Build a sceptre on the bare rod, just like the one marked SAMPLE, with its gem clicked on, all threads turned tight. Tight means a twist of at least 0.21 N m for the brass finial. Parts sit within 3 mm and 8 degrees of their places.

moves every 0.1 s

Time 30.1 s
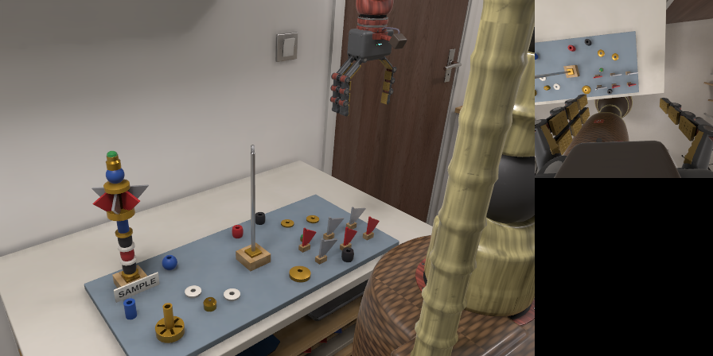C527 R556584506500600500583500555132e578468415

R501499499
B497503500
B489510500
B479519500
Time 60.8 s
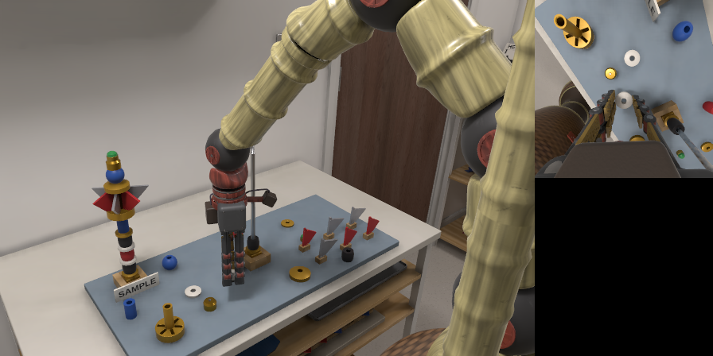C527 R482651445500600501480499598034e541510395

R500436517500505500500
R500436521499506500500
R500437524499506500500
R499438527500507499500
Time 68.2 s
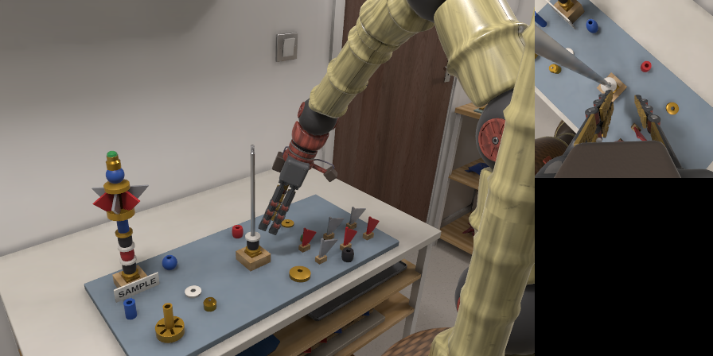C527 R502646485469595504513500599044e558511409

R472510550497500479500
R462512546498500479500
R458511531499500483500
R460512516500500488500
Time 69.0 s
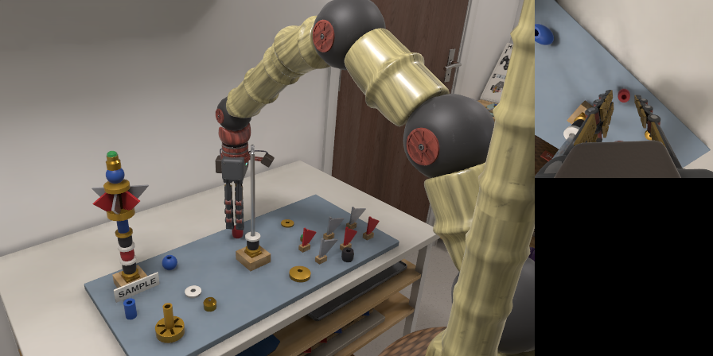C527 R481656502500600500513500599044e533531429

hold
hold
hold
R501508500
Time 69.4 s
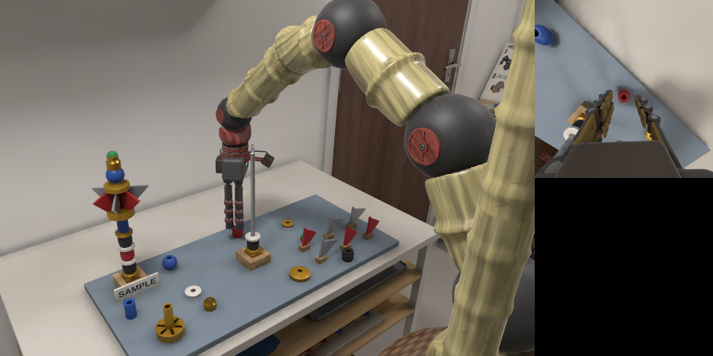C527 R481656502500600500513500599044e533531429

R502516500
R502520499
R502514499
R501507499
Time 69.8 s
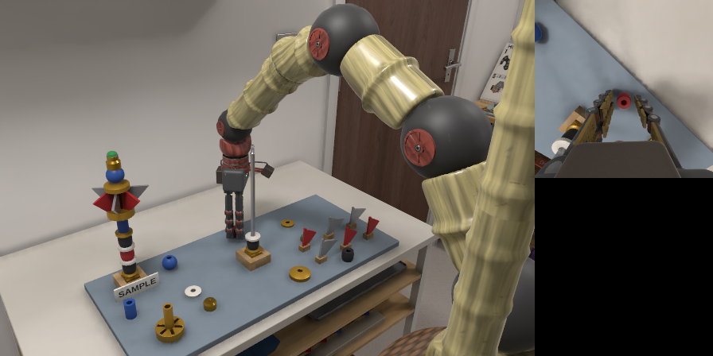C527 R481664502500600500513500599044e531534432

hold
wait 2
R502498500500500500481
hold
hold
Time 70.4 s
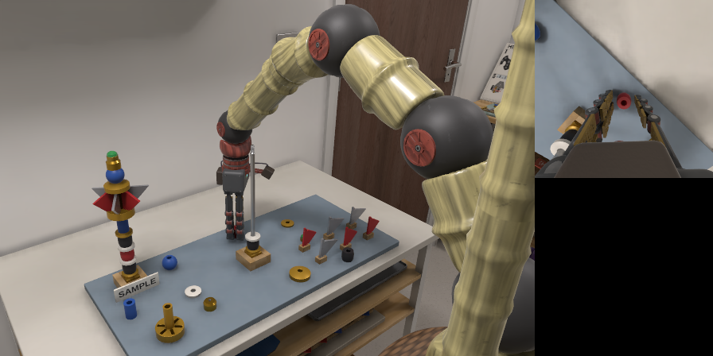C527 R481664502500600500513500599044e531534432

hold
hold
hold
hold
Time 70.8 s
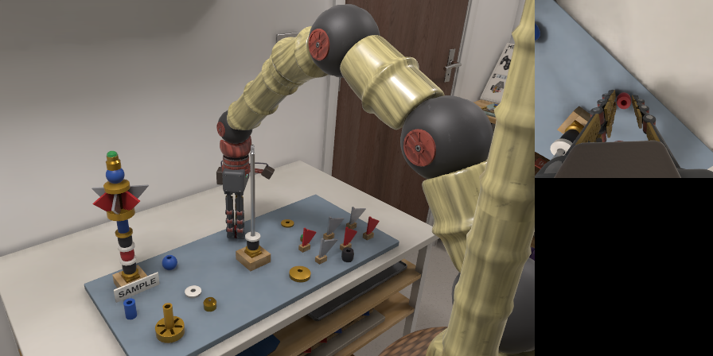C527 R481664502500600500513500599029e531534432

hold
hold
hold
R501488499
R501475498
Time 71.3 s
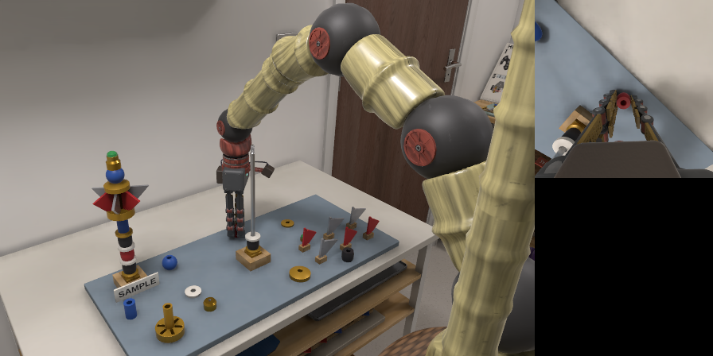C527 R481661502500600500513500599028e531534431

R501457496
R501446493
R500439489
R500436486
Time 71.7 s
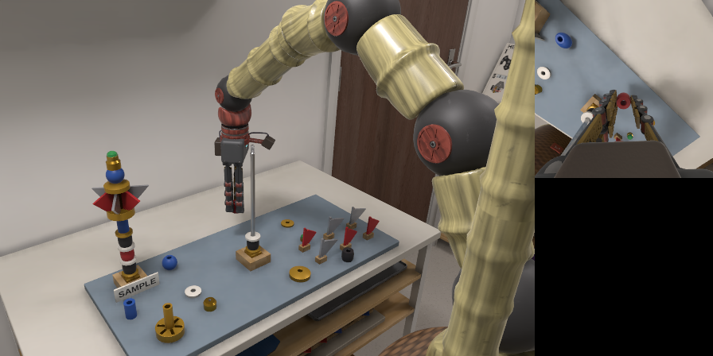C527 R481640499499600501513500599028e536524424

R500436483
R500436480
R500437477
R500438475
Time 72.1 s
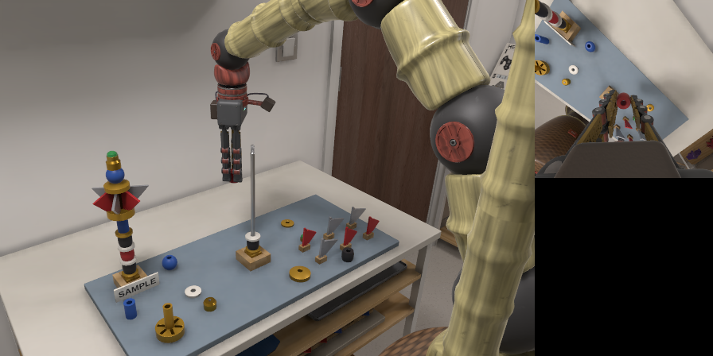C527 R481615490499600501513499599028e542513412

R501439475
R503440475
R507445477
R512452479
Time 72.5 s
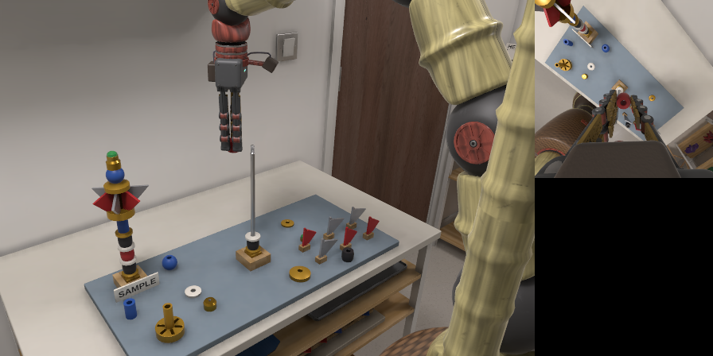C527 R482592480499600501513499599028e548505401

R519467483
R524480487
R523494491
R518500495
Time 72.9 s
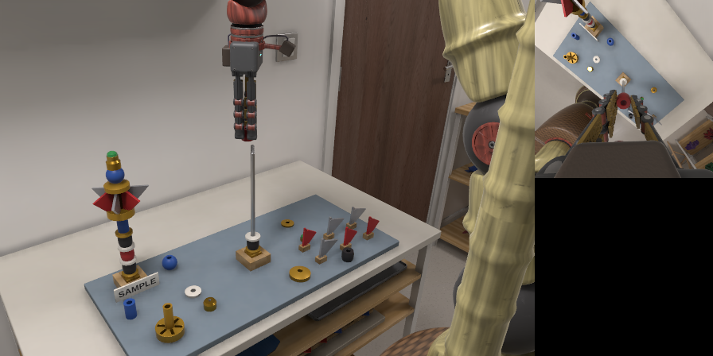C527 R491585476499600500513500599028e554501394

R511502497
hold
hold
hold
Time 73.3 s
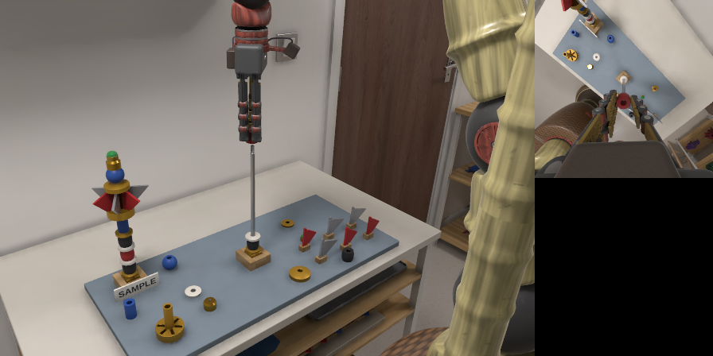C527 R492586475500600500513500599028e556500393

hold
hold
hold
R502498500
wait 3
R502504500
R502509500500500501500
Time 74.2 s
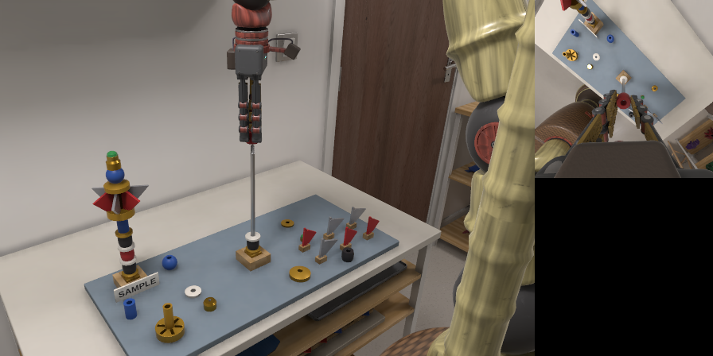C527 R492587475500600500513500599028e556500393

R502513500
R502513500
R502515499
R502517499
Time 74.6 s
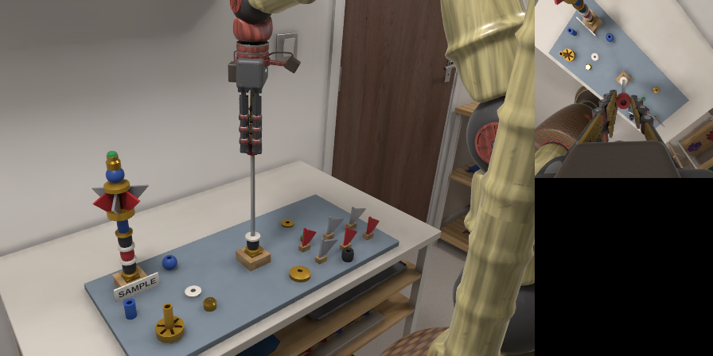C527 R492594475499600500513500599028e555501394

R502521500501500502500
R502525500501500505500
R503525499502500511500
R504521499502500516500
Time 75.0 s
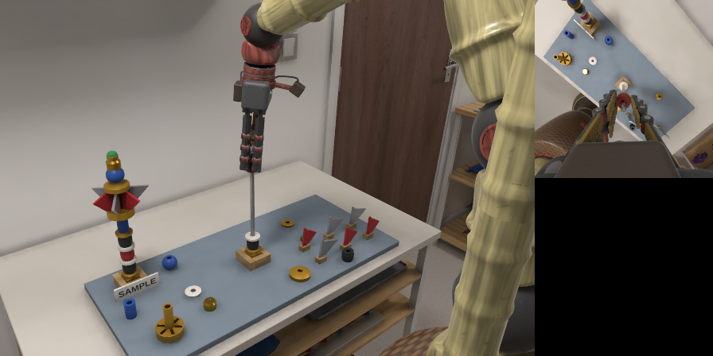C527 R492604476489599502513500599028e556501394

R505517498502500519500
R505516499503501520500
R504518499503501520500
R504522500503500518500
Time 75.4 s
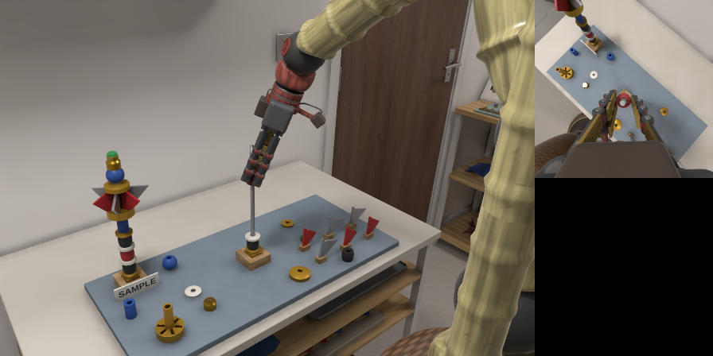C527 R494612475463593505514500599028e563500390

R504529500502500512500
R502537500501500506500
R501543499
R500545500
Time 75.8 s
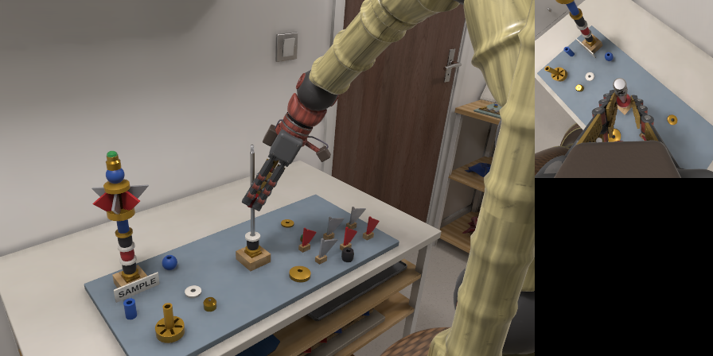C527 R494628475455589506513500599028e563504395

R501544499
R501541498
R501531499
R501521499
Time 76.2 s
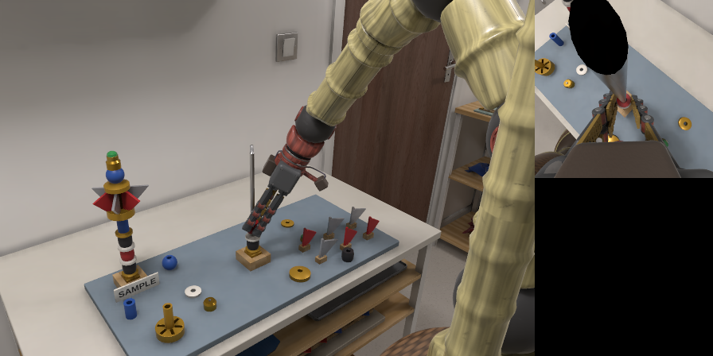C527 R493644476455589506513500599028e559510403

R501509500
hold
hold
hold
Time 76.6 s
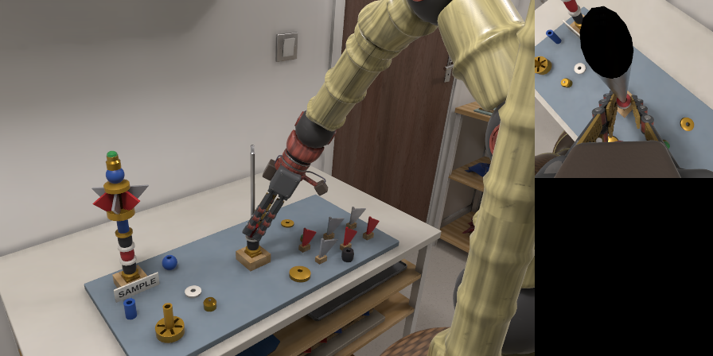C527 R494646475455589506513500599028e558511405

hold
hold
R500498499
hold
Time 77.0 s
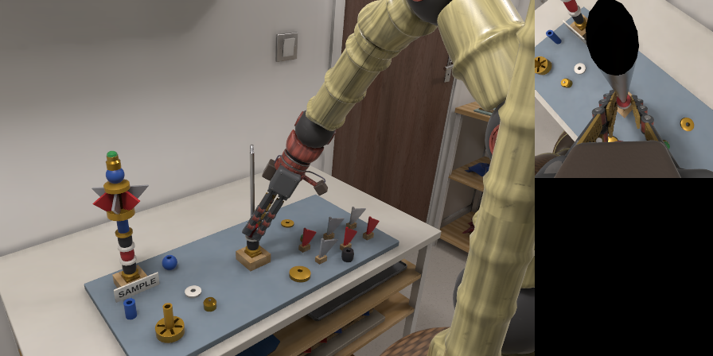C527 R493646475455589506513500599028e558511405

hold
hold
R501499500500500500510
hold
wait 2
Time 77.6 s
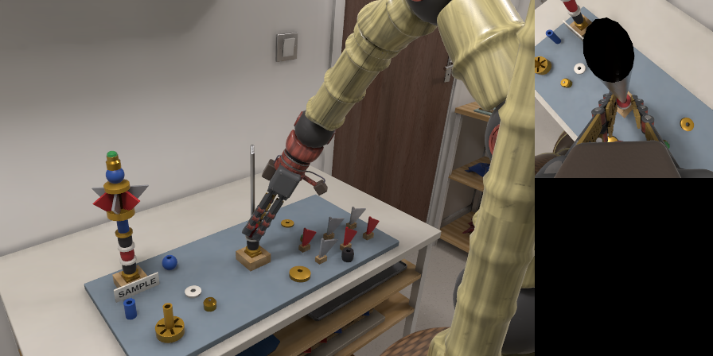C527 R493646476455589506513500599032e558511405

hold
R501498499
hold
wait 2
R510494498500500500511
